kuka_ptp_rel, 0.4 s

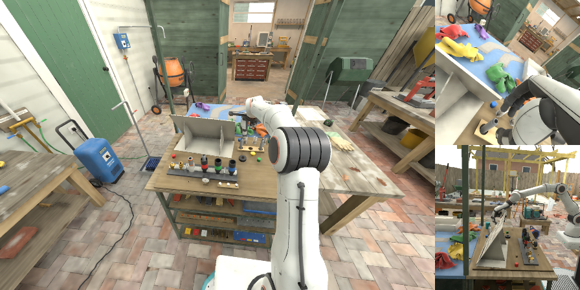R joints -6 32 75 -18 40 1, 823 81 162, 3 0 -100, 100 -2 3, 36, tips 21 38 177, 34 95 179, 9 95 178, -14 57 94, -31 55 85. Torso joints 455. Base. Head 6 40. Camera 28 166 711, 76 9 -64, 11 -99 0

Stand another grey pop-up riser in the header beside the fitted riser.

PTP_REL {A1 -0.21, A2 1.36, A3 -0.09, A4 -0.14, A5 -1.43, A6 1.10}
GRIP(35.3)
